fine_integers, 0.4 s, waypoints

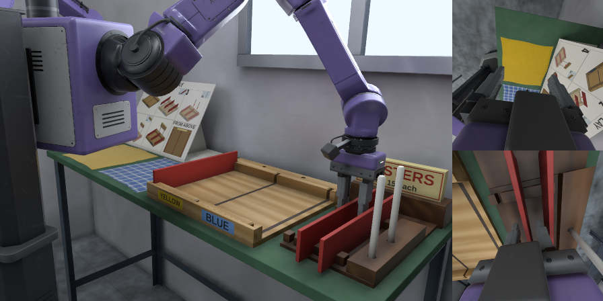R 240 -621 48, 0 0 -100, -37 -93 0, 35. L 540 334 251, 0 0 -100, 92 -40 0, 94. Base. Camera -526 -658 349, 89 38 -25, 40 -92 2
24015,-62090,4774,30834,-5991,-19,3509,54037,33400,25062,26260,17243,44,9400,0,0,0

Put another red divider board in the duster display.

24020,-62080,4767,30832,-5991,-14,26,54035,33416,25061,26259,17242,43,9400,-1,0,2
